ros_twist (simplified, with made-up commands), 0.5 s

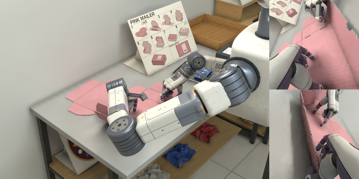R 441 -98 6, 7 12 -99, 51 85 14, 29, tips 16 16 107, 16 77 108, 6 44 75, -10 40 66, -21 39 59. L 521 99 16, 1 -1 -100, -26 97 -1, 50, tips 15 -1 124, 15 -88 125, 6 -44 72, -10 -40 64, -21 -39 58. Base. Camera -240 1121 967, 49 -68 -54, -81 -59 0

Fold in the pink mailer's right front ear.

right_twist: {linear: {x: 0.080, y: 0.098, z: 0.066}, angular: {x: -0.01, y: 0.01, z: 0.47}}
right_gripper: {position: 0.028}
right_thumb: {thumb_x: -0.002, thumb_y: 0.002, thumb_z: 0.001}
right_index: {index_x: 0.000, index_y: 0.000, index_z: 0.000}
right_middle: {middle_x: 0.000, middle_y: 0.000, middle_z: 0.000}
right_ring: {ring_x: 0.000, ring_y: 0.000, ring_z: 0.000}
right_little: {little_x: 0.000, little_y: 0.000, little_z: 0.000}
left_twist: {linear: {x: 0.000, y: 0.000, z: 0.000}, angular: {x: 0.00, y: 0.00, z: 0.00}}
left_gripper: {position: 0.035}
left_thumb: {thumb_x: 0.000, thumb_y: 0.011, thumb_z: 0.000}
left_index: {index_x: 0.000, index_y: -0.013, index_z: 0.000}
left_middle: {middle_x: 0.000, middle_y: 0.000, middle_z: -0.005}
left_ring: {ring_x: 0.000, ring_y: -0.002, ring_z: -0.004}
left_little: {little_x: -0.002, little_y: -0.002, little_z: 0.000}
cmd_vel: {linear: {x: 0.000, y: 0.000}, angular: {z: 0.000}}
